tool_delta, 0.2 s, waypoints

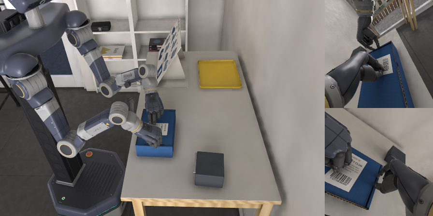R -76 880 804, 1 99 13, 100 0 -10, 5, tips 15 32 124, 15 62 126, 7 43 74, -10 40 66, -22 39 60. L -86 883 935, 3 99 -12, -18 12 98, 0, tips 16 -45 123, 24 -51 126, 7 -48 124, -10 -43 56, -22 -42 51. Base. Camera 1768, -3 65 76, 100 5 0

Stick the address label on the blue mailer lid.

R499500513500501500499t500501500i500500500m500500500r500500499l500500500 L515487508498501500500t501488495i498508496m499506497r499501500l500501501 B500500500
